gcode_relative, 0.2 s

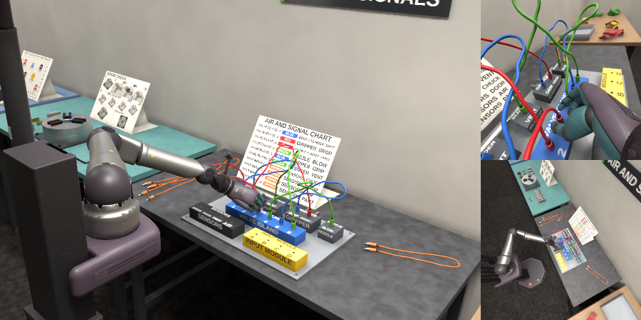R 676 23 904, 69 6 -72, 9 -100 0, 13, tips 15 27 124, 15 67 125, 7 43 74, -10 40 66, -22 39 59. Base. Camera -502 -912 1726, 69 60 -40, 66 -75 2

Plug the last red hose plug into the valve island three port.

G91 G1 X0.0 Y0.0 Z0.0 A0.0 B0.0 C0.0 S5.5
M100 (thumb) -0.9 4.9 0.0
M100 (index) 0.7 -5.4 -0.4
